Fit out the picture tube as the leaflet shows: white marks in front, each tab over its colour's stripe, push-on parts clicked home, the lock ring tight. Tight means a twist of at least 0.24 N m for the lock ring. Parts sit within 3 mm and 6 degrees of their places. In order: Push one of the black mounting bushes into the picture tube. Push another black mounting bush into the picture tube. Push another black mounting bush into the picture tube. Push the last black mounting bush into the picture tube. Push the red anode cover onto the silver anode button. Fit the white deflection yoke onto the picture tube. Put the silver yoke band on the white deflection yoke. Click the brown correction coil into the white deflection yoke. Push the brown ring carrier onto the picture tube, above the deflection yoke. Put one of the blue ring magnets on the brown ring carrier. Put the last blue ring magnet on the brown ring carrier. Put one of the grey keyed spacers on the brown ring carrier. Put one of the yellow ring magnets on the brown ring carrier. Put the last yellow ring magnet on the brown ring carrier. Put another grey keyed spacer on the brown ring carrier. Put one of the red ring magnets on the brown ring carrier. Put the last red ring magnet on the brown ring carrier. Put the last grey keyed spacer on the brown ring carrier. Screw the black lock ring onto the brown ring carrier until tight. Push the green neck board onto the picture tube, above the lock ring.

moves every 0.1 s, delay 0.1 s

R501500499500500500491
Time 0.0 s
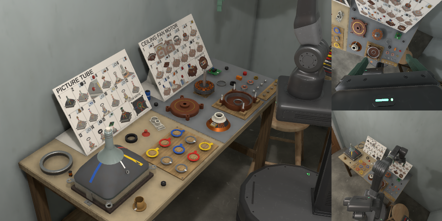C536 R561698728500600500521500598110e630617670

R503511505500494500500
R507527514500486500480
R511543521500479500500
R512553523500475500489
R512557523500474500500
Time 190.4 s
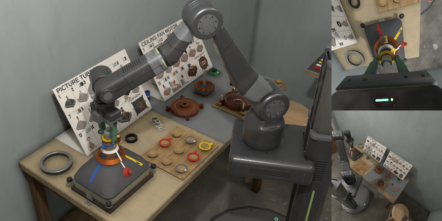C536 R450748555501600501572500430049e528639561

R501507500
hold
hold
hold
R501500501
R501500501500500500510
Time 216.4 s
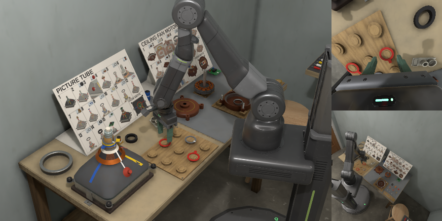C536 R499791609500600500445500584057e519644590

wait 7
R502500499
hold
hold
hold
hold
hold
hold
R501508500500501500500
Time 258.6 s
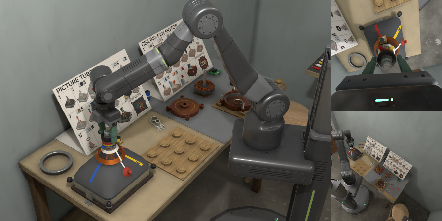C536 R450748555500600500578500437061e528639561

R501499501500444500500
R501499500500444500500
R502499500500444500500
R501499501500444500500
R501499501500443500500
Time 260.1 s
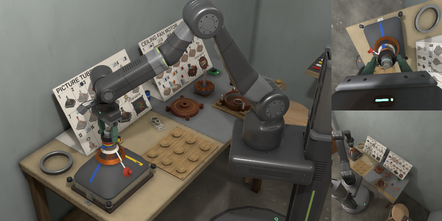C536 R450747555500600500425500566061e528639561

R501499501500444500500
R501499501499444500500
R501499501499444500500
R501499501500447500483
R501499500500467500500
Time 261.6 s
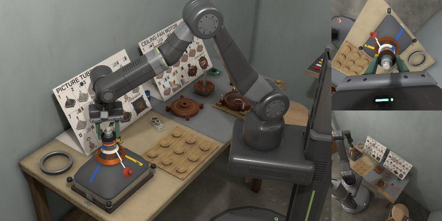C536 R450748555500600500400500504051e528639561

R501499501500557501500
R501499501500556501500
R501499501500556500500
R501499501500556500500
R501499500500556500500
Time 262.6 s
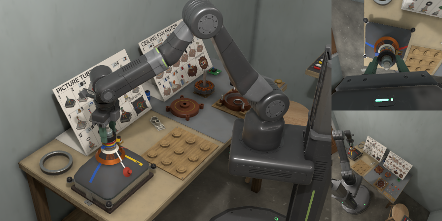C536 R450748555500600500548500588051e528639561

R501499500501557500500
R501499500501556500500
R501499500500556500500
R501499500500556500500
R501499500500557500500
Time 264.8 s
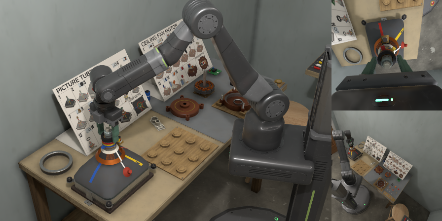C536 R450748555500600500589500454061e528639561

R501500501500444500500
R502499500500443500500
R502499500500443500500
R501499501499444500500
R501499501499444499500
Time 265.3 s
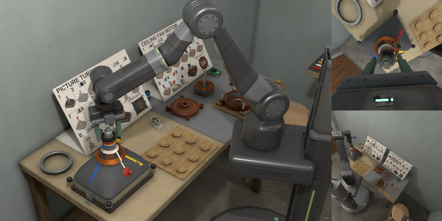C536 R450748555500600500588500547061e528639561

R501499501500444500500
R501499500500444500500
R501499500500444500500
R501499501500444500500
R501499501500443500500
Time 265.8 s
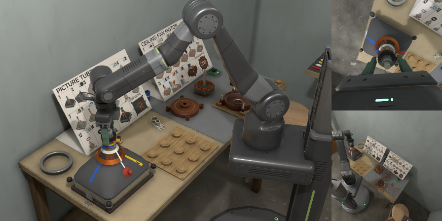C536 R450748555500600500502500600061e528639561

R501499501500443500500
R501499501500444500500
R501499501500444500500
R501499500500444500500
R502499500500444500500
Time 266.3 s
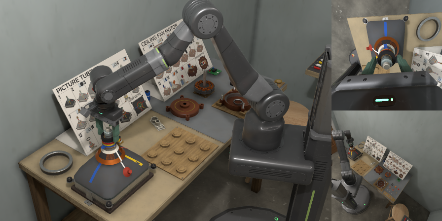C536 R450748555500600500413500549061e528639561

R502499501500444500500
R501499501500443500500
R501500501500447500483
R501500501500468500500
R501499501500489500500
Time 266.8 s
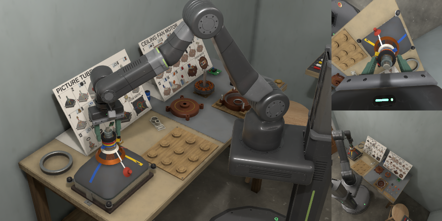C536 R450748555500600500417500444060e528639561

hold
R501499500500504500500
R501499500500524500500
R501499500500545500490
R501499500500555500500
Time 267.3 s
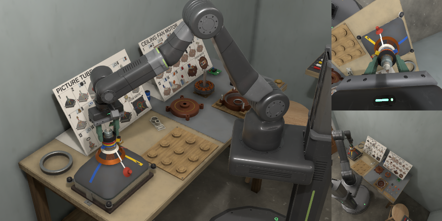C536 R450748555500600500407500462051e528639561

R501499501500556500500
R501499501500556500500
R501499500500556500500
R501499500500557501500
R501499500500557501500
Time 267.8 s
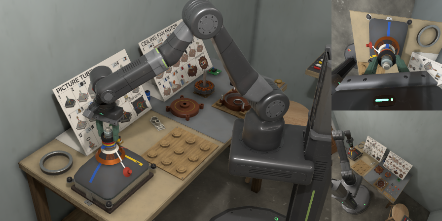C536 R450748555500600500422500563051e528639561

R501499500500556500500
R501499500500556500500
R501499500500557500500
R501499500500557500500
R501499500500556500500
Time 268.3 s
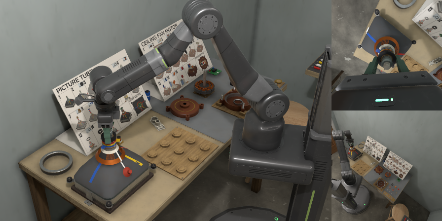C536 R450748555500600500518500598051e528639561

R501499500500556500500
R501499500500556500500
R501499500500557500500
R501499500500557500500
R501499500500556500500
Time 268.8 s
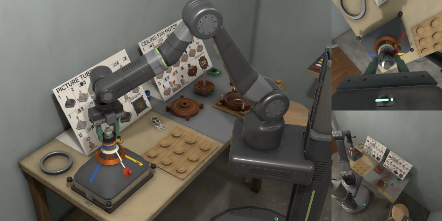C536 R450748555500600500591500541051e528639561

R501499500501556500500
R501499500501557500500
R501499500500557500500
R501499500500552501500
R501499500500532501500
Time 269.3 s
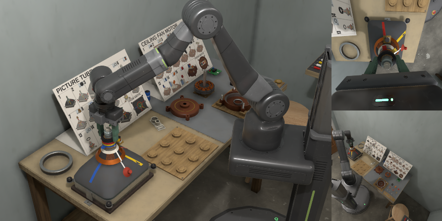C536 R450748555500600500573500432051e528639561

R501499500500512500500
hold
hold
R501499500500499500510
hold
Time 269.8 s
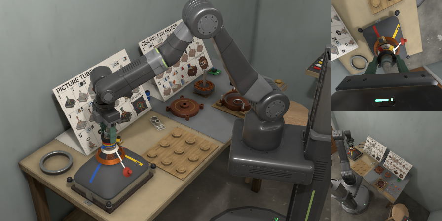C536 R450748555500600500559500419051e528639561

hold
hold
R501499501500496500500
R501499501500476500500
R501499501499455500500
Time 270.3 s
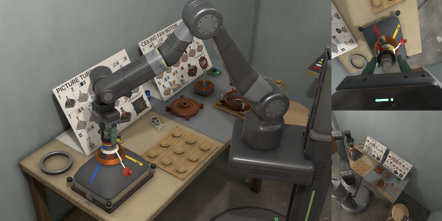C536 R450748555500600500565500424061e528639561

R502499501499446500500
R502499501500444500500
R501499501500444500500
R501499501500444500500
R501499501500444500500
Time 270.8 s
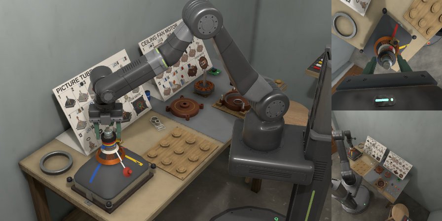C536 R450748555500600500599500516061e528639561

R501499500500443500500
R501499500499443500500
R501499501500444499500
R501499501500444500500
R501500500500444500500
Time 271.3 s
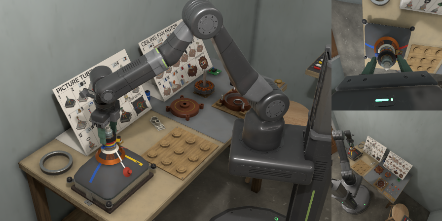C536 R450748555500600500533499594061e528639561

R502499501500444500500
R501499501500443500500
R501499501500443500500
R501499501500444500500
R501499500500444500500
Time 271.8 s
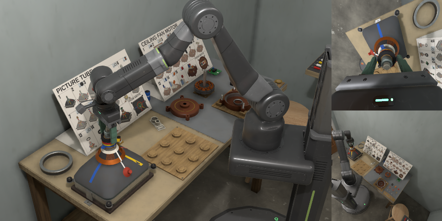C536 R450748555500600500433499574061e528639561

R501499500500444500500
R501500501500444499500
R501499501500444499500
R501499501499444500500
R502499500499447500483
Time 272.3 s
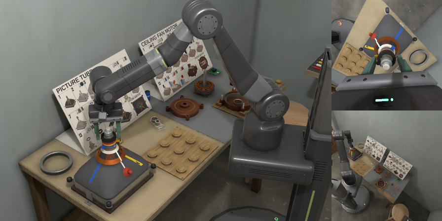C536 R450748555500600500403500477061e528639561

R502499501500467500500
hold
hold
hold
hold
R501499500500504500500
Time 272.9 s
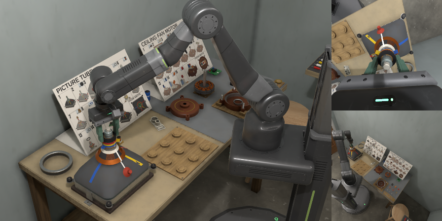C536 R450748555500600500419500441051e528639561

R501499500500523501490
R501499501500545501500
R501499501500555500500
R501499501500556500500
R501499501500556500500
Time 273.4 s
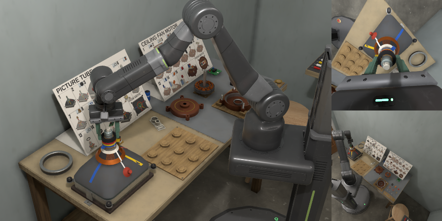C536 R450748555500600500400500493051e528639561

R501499501500556500500
R501499501500556500500
R501499501500557500500
R501499501501557500500
R501499501501556500500
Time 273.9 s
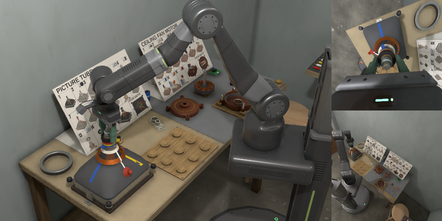C536 R450748555500600500456500590051e528639561

R501499500500556500500
R501499500500557500500
R501499500500557500500
R501499500500556500500
R501499500500556500500
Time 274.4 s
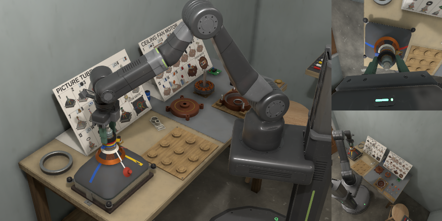C536 R450748555500600500557500582051e528639561

R501499500500557500500
R501499500500557500500
R501499500500556500500
R501499500500556500500
R501499500500557500500
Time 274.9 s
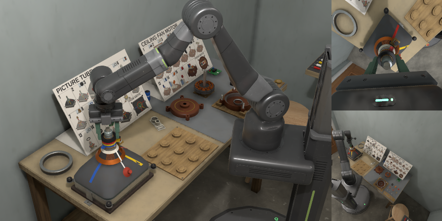C536 R450748555500600500599500489051e528639561

R501499500500557500500
R501499500500552500500
R501499500500533500500
hold
hold
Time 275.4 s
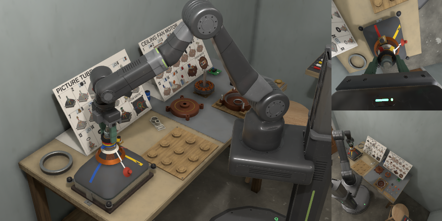C536 R450748555500600500561500421051e528639561

hold
R501499500500501500510
hold
hold
hold
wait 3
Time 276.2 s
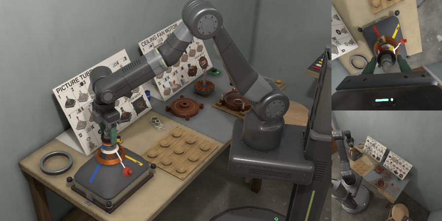C536 R450748555500600500559500419061e528639561

hold
R501484501
R502470504500499501500
R509468521500494501500
R517476539500489500500
R522489552499487500500
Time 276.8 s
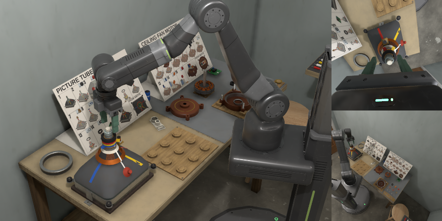C536 R454736564500600500566500425061e535633566

R524502557500486500500
R525509558500486499500
R525512558500486499500
R525513558500486500500
R525513557501486500500
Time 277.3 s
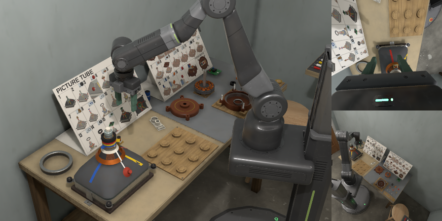C536 R467741595500600499584499445061e540629580

R525512557501486500500
R524512557500486500503
R524512557500486500500
R525513557501486500500
R524513557501486500500
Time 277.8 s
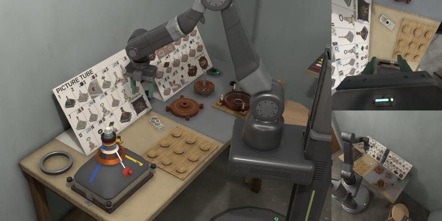C536 R478748624500600499594499467061e541629590

R525513557500486500500
R525513557500485500500
R527513556501485500500
R528513555501486500500
R530513554501486500500
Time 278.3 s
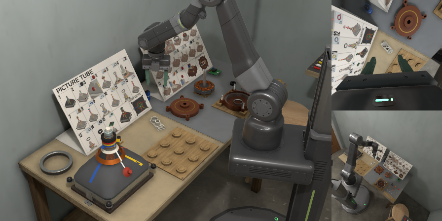C536 R492755655500600499600500493064e541633607

R532513553500486500500
R533513551500486500500
R534513550501486500500
R535513550501486500500
R537513549501486500500
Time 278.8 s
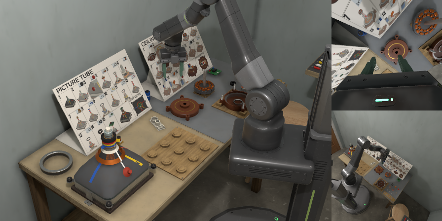C536 R512764688500600499597500523064e544641630

R538513548501486500500
R538513548500486500500
R537513548500486500503
R537513548501486500500
R538513548501486500500
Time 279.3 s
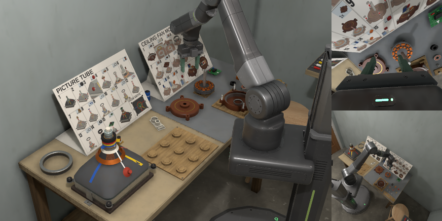C536 R530771712500600499589501545064e550649645

R538513548501486500500
R537513548501486500500
R537514548500486500500
R537516548500486500500
R536520547501486500500
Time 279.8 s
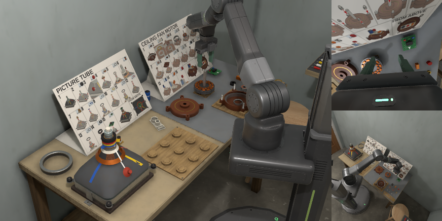C536 R551779740500600499574501567067e559664663

R533523542501486500500
R523523529501489500500
R512520515501493500500
R504511505
hold
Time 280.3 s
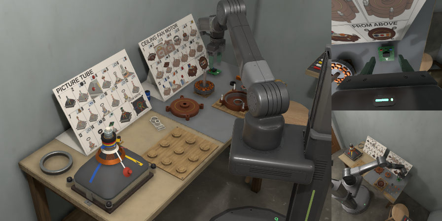C536 R563791756500600499559501581067e566684677

hold
R500499499
hold
hold
R500499498
R499499497
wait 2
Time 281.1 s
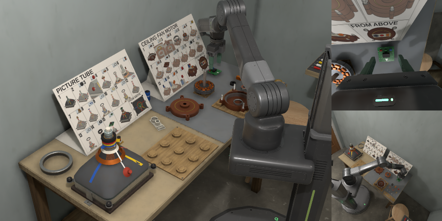C536 R563791756500600500559500581067e566684677

hold
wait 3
R501508498500501499500
R502515497
R501514497500501500500
R501507499
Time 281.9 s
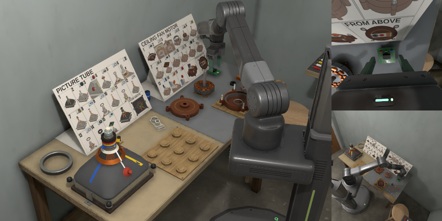C536 R563796756501600499560500580067e566687678

R501505499
R500505499
R500505499
R500505499
R501505499
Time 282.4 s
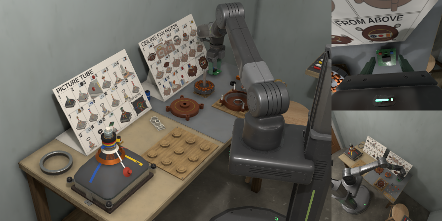C536 R563799755501600499560500580067e566689678

R500504499
hold
R500500499
R501499499500500500480
hold
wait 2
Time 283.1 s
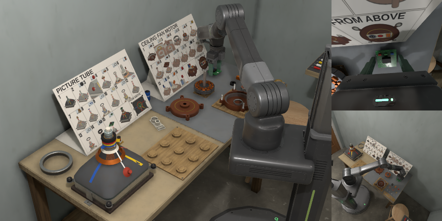C536 R564801755501600499560500580067e566690679

hold
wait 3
R500495499
R499489499
R496473495
R491458487
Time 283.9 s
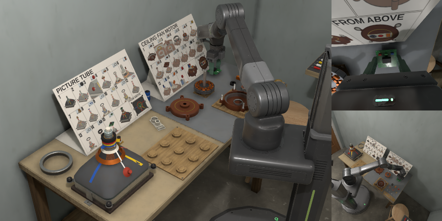C536 R563799755501600500560500580055e566688678

R482453475
R473458464
R466466456
R463474452500500500500
R462479450
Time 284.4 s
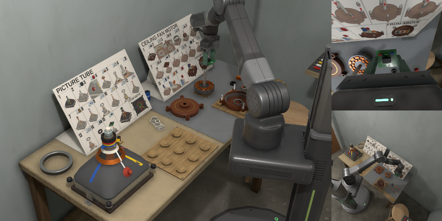C536 R550776738501600500560500580055e559661661

R461482449
R461483449
R462483449
R462483450
R461483450
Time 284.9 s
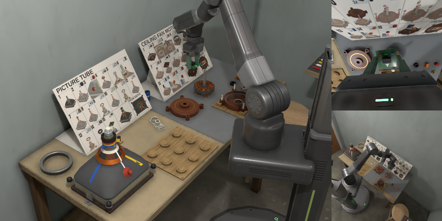C536 R530767713501600500561499580055e551649645

R462483449
R463482448
R465482447
R467483445
R469484444
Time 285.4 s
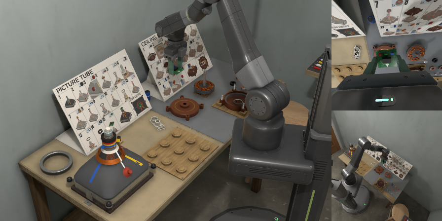C536 R509758685501600500561499580055e545638625

R471483443
R473483442
R475483441
R476483441
R477484441
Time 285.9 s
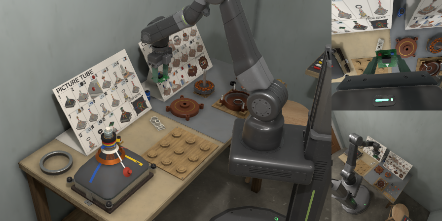C536 R493749654501600500561499580055e544631606

R478484440
R478484440
R478484440
R477483441
R477484441
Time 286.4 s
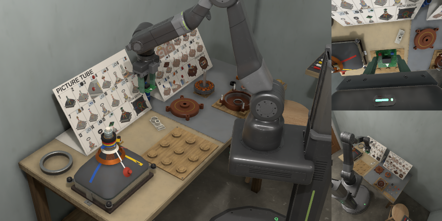C536 R479740618501600500561499580055e547626587

R476485440
R475487440
R474489441
R473492441
R472494441500501500500
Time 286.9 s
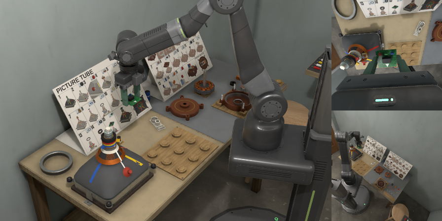C536 R467733588501600500561500580055e545627577

R471496442
R472499445
R478501457
R485501472
R493499488
